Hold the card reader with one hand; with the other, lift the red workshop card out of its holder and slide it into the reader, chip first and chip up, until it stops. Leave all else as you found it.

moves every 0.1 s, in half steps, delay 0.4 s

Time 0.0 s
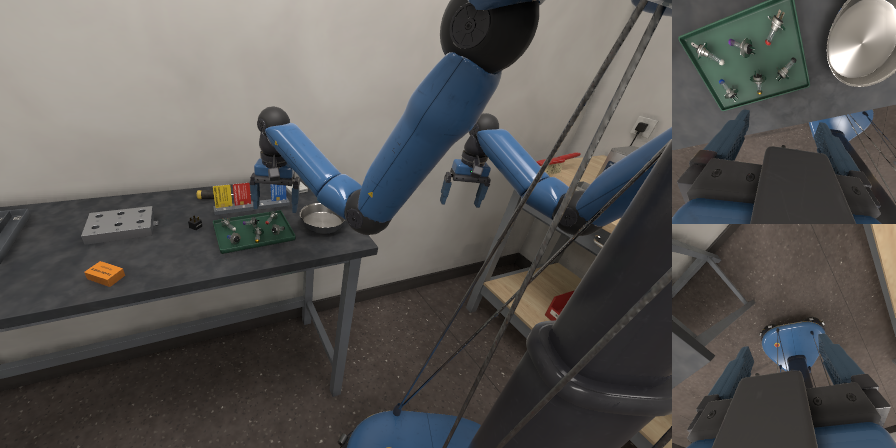C533 R604621478500600500600500495094e638585409 L468621454500600500600500495094e523588402

hold
B502502504
B507506516
B515512531
B521518544
B526523554
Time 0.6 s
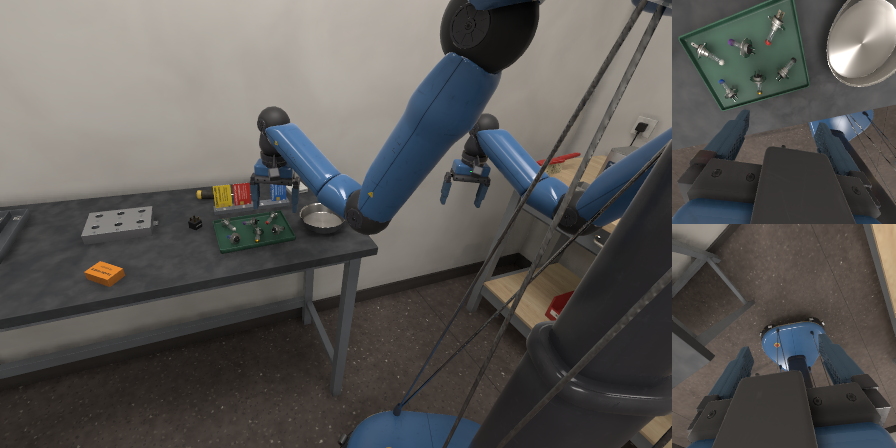C533 R603621478500600500600500495094e637585410 L467621453500600500600500495094e523588402

B528526561
B530528565
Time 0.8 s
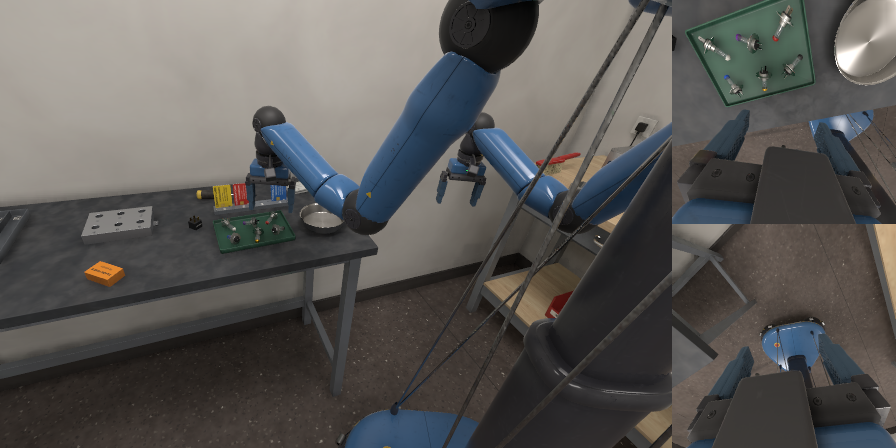C533 R598621480500600500600500498094e635585411 L464620450500600500600500498094e521588401

B529527564
B527524560
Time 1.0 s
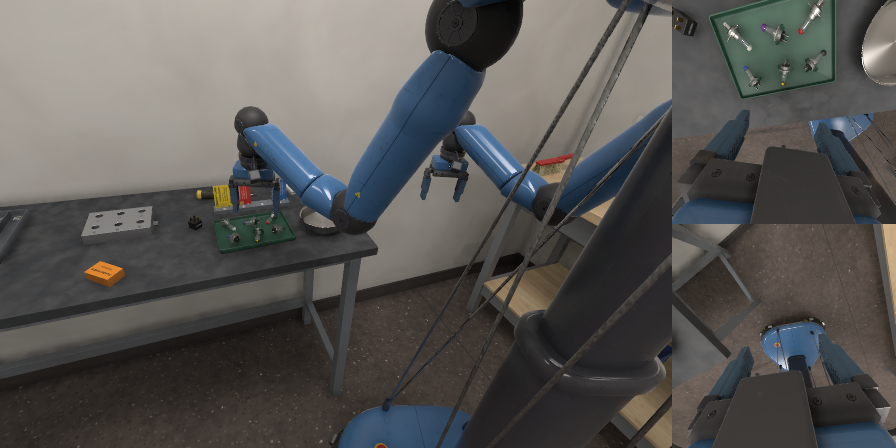C533 R580621486500600500600500508094e623585423 L449621444500600500600500508094e510588400

B523521552
B518516539
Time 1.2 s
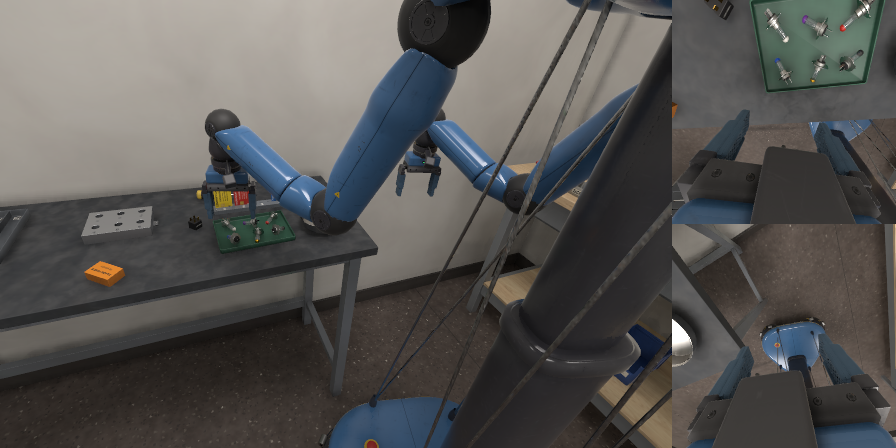C533 R561622491500600500598500518094e610585432 L434622436500600500598500518094e500588398

B511510525
B505504511
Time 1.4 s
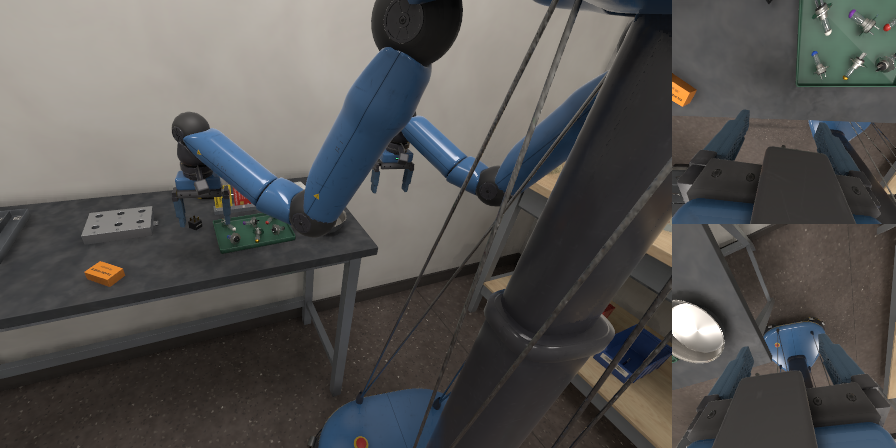C533 R543621493500600500596500527094e598585439 L422622426500600500596500527094e492588395

B501501503
B500500501
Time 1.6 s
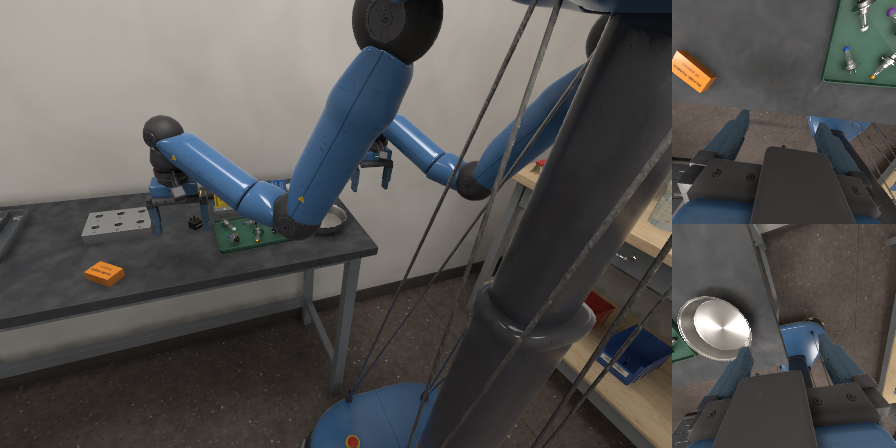C533 R530621494500600500594500533094e589585443 L414622419500600500594500533094e486588392

B501501503
B503502505
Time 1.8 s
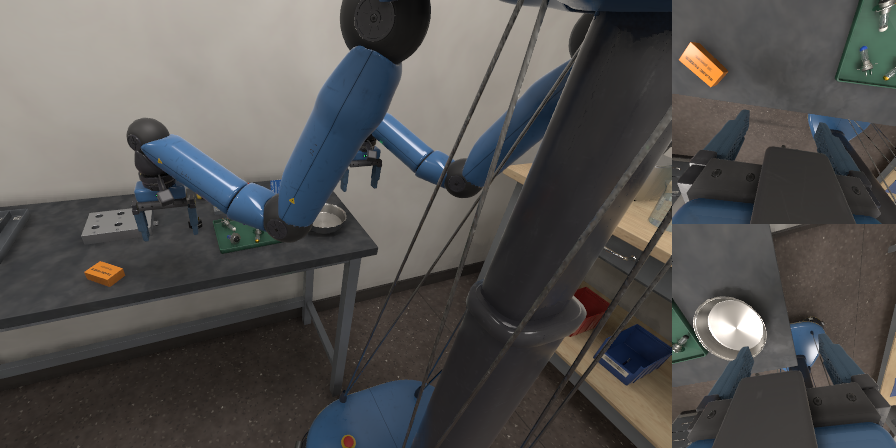C533 R526622494501600500594500535094e586585444 L412622417501600500594499535094e484588391

B504503506
B504503507
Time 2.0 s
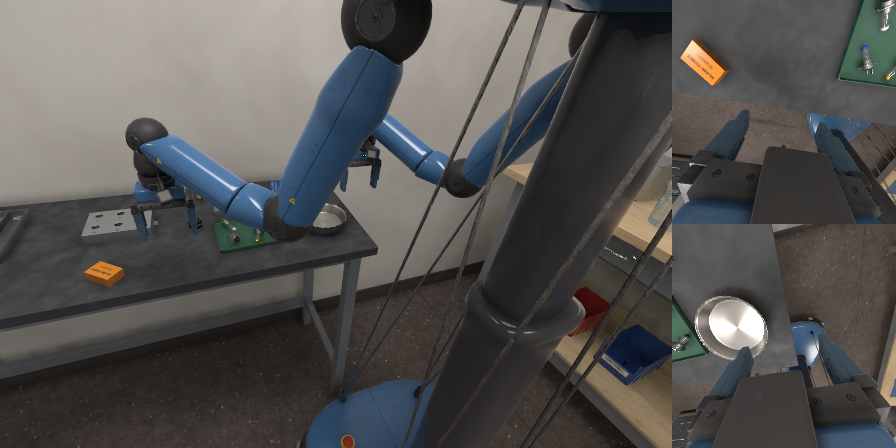C533 R527621493500600500593500535094e586585444 L413621416500600500594500535094e484588391

B504504509
B505504511
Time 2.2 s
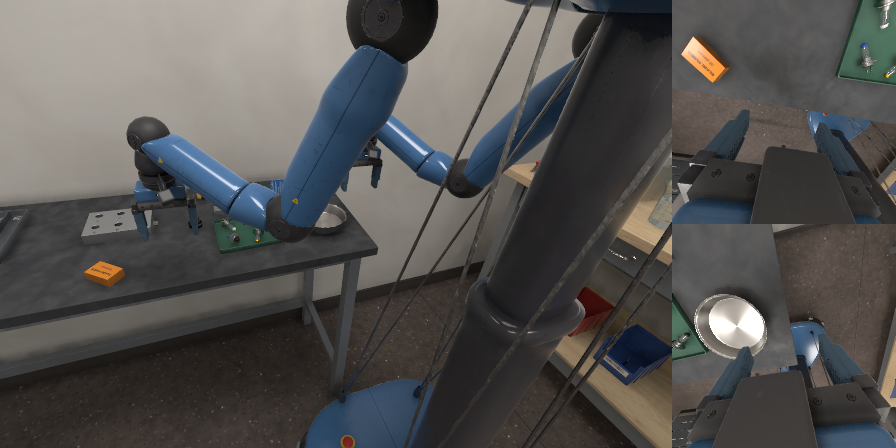C533 R527621493500600500593500536094e586585444 L413621415500600500593500536094e484588391

B506504512
B506505512
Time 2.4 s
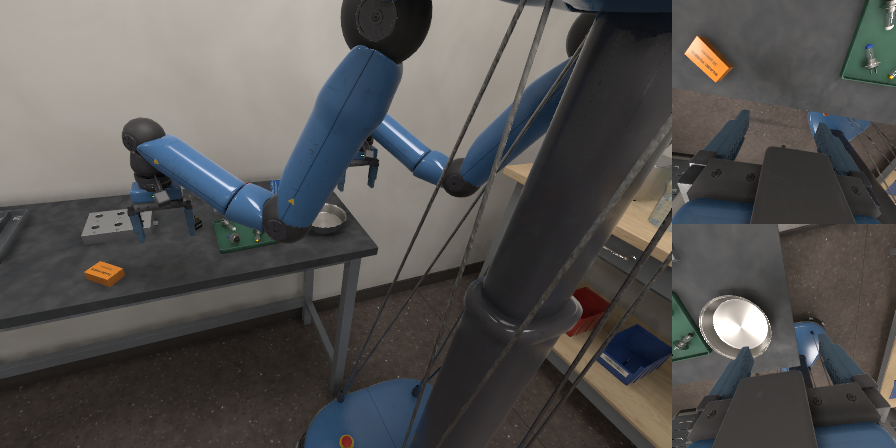C533 R523621493500600500593500537094e583585445 L410622414500600500593500537094e482588390

B506506513
B507506514
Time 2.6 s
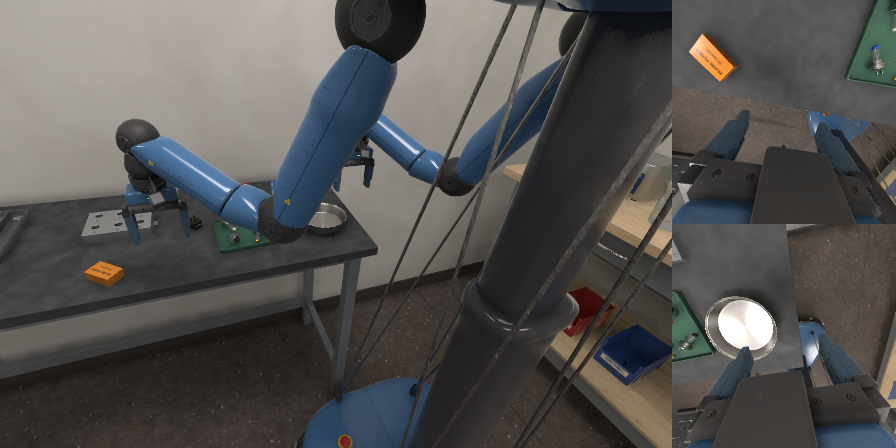C533 R521621493500600500592500538094e582585445 L409621413500600500592500538094e482588390

B507506515
B507506516
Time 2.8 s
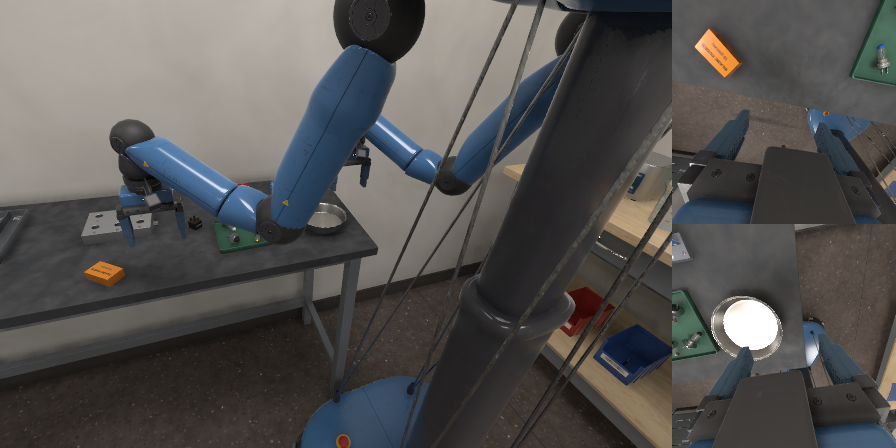C533 R517621493500600500591500541094e578585447 L407621410500600500591500540094e479588388

B508506517
B508506517
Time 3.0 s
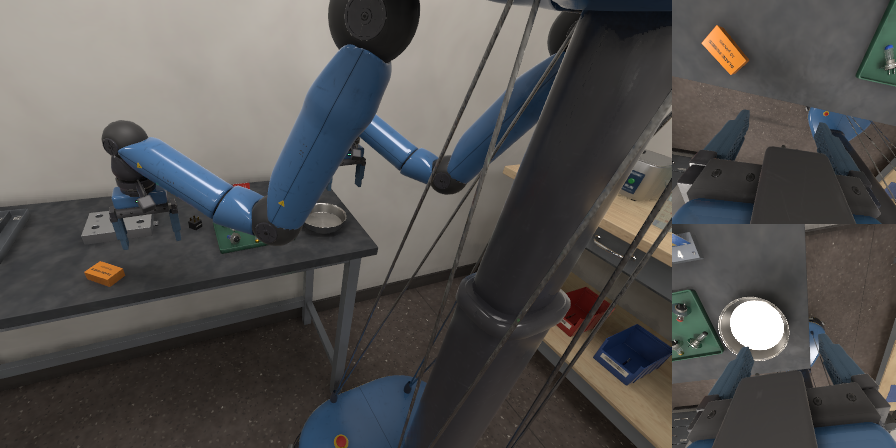C533 R512621493500600500591500543094e575585448 L404621407500600500591500542094e477588387

B508507517
B508507517
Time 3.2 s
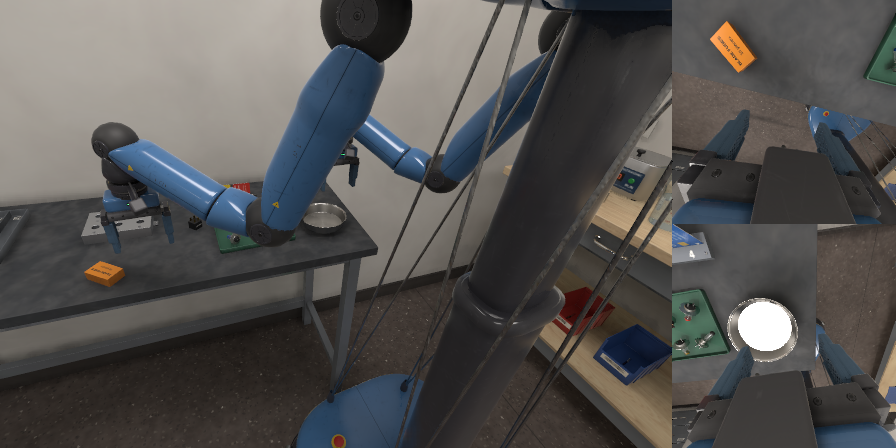C533 R507621492500600500589500545094e571585449 L401621404500600500589500545094e475588386

B508507517
B508507517
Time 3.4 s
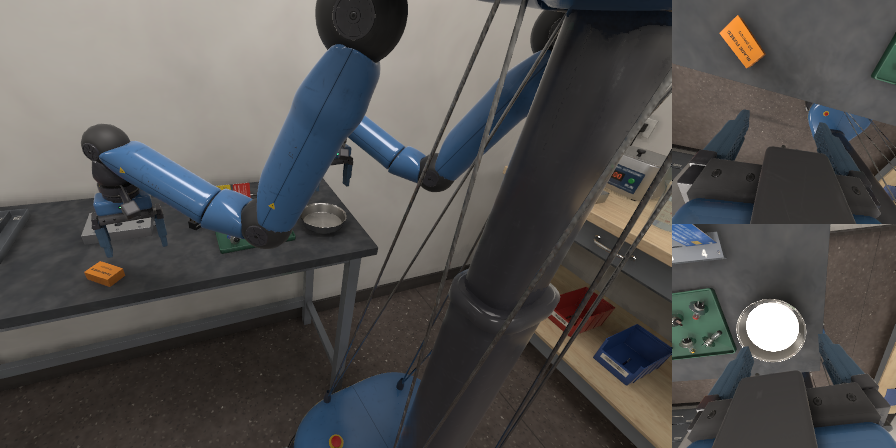C533 R504621492500600500589500547094e569585450 L400621401500600500589500546094e474588385

B508507516
B508506516
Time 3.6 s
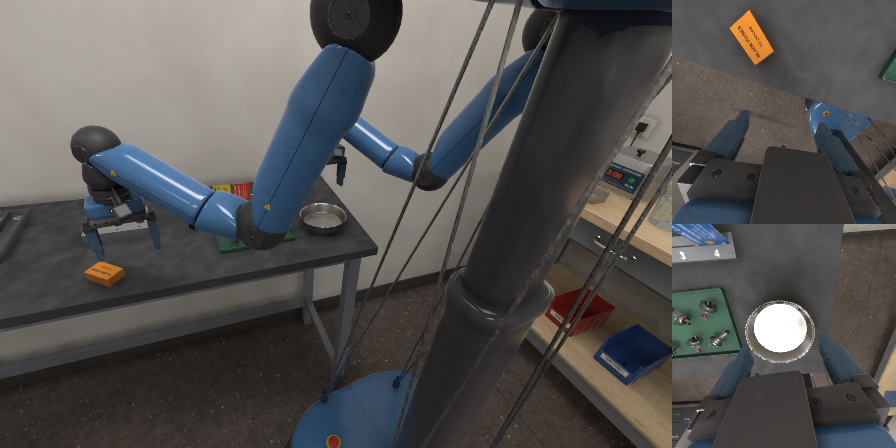C533 R498621491500600500587500549094e564585451 L397621397500600500587500549094e471588383

B507506516
B507506515
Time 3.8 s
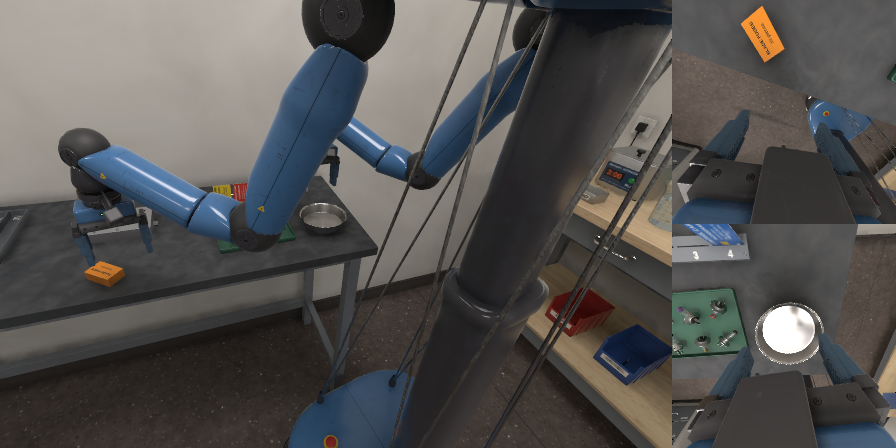C533 R493621490500600500586500552094e560585452 L394621393500600500586500552094e469588381

B507505514
B506505513
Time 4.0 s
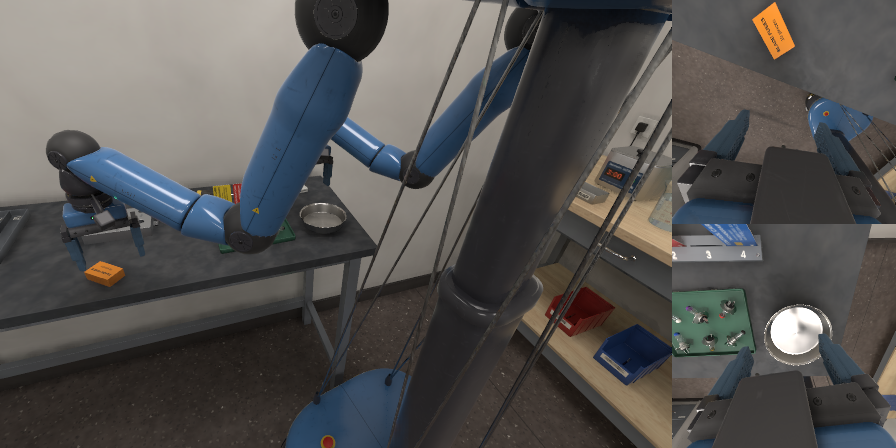C533 R489621489500600500585500553094e558585452 L392621391500600500585500553094e468588381

B506505512
B505505511
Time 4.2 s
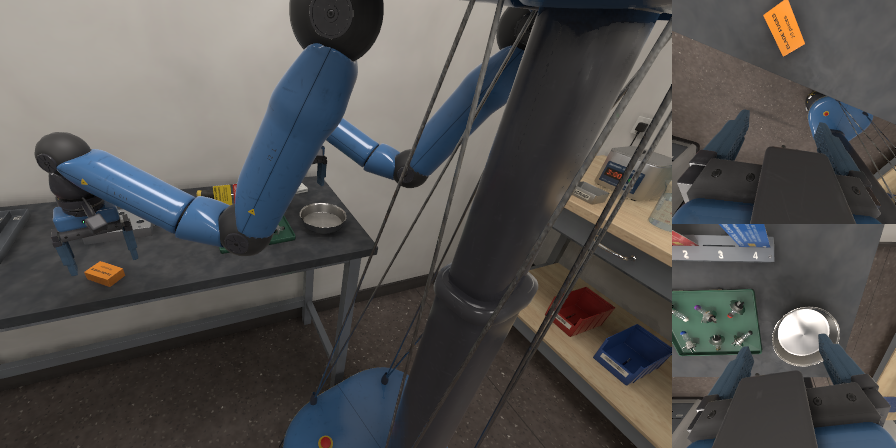C533 R484621488500600500583500556094e552585453 L390621387500600500583500556094e465588378

B505504510
B504503509
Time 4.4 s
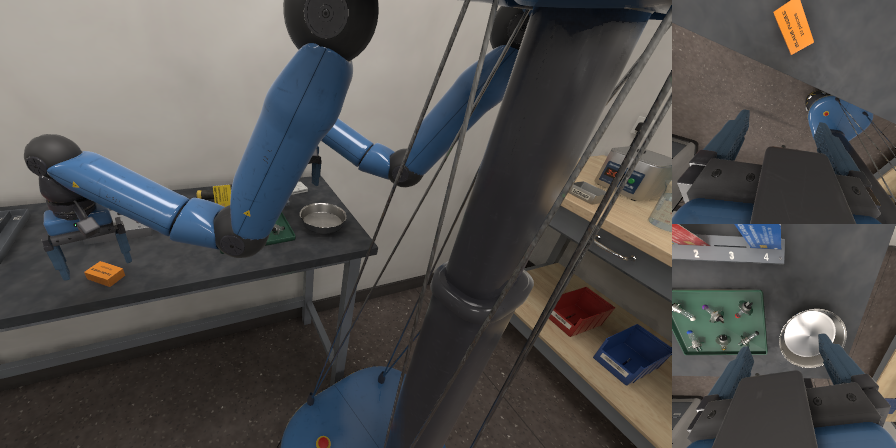C533 R481621487500600500582500557094e551585453 L389621384500600500582500557094e465588378

B504503508
B503503506
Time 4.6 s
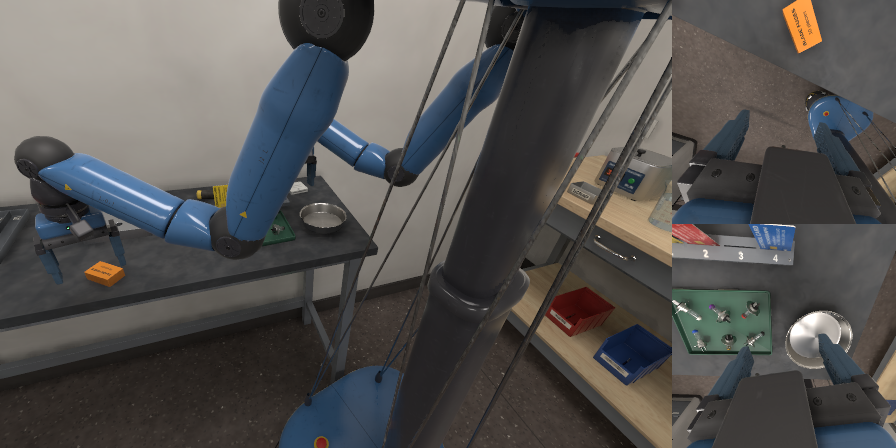C533 R477621486500600500581500559094e548585454 L387621382500600500581500559094e463588376

B502502504
B501501503
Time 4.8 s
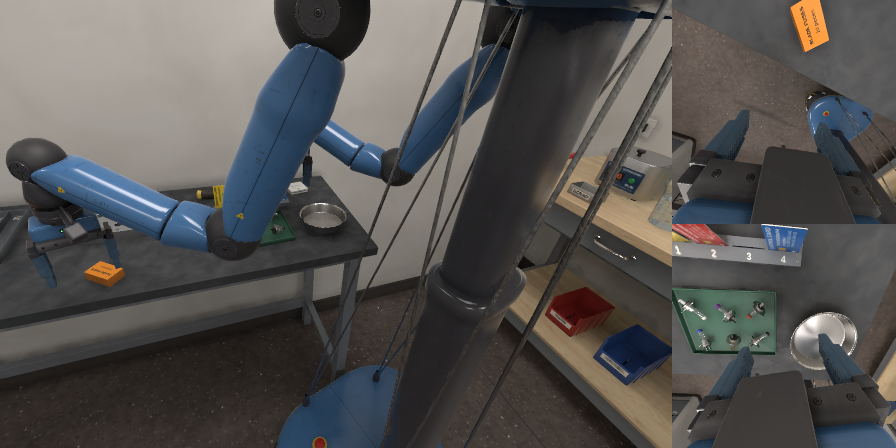C533 R474621485500600500580500560094e544585454 L386621379500600500580500560094e461588375

B501500502
hold
